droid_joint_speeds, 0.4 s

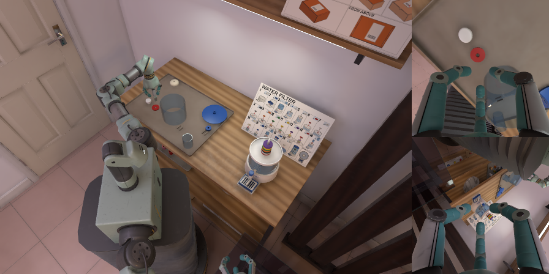R joints 59 78 -41 119 -75 91 103, 354 -248 299, -1 77 -64, -1 64 77, 40, tips 0 -28 147, 24 14 147, -24 14 147. L joints 100 125 -95 80 -132 112 -37, 31 749 121, 0 -1 -100, 71 71 -1, 40, tips 0 27 146, 24 -14 146, -24 -14 147. Torso joints 344. Base. Camera 254 -421 1268, 4 59 -81, 100 -9 -2

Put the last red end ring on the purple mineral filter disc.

[0.00, 0.00, 0.00, 0.00, 0.00, 0.00, 0.00, 0.72, 0.000, 0.000, 0.000, 0.000, 0.000, 0.000, 0.000, 0.000, 0.000, 0.25, 0.01, -0.26, -0.14, -0.05, -0.15, -0.03, 0.72, 0.000, 0.000, 0.000, 0.000, 0.000, 0.000, 0.000, 0.000, 0.000, 0.000, 0.000, 0.000, 0.000]
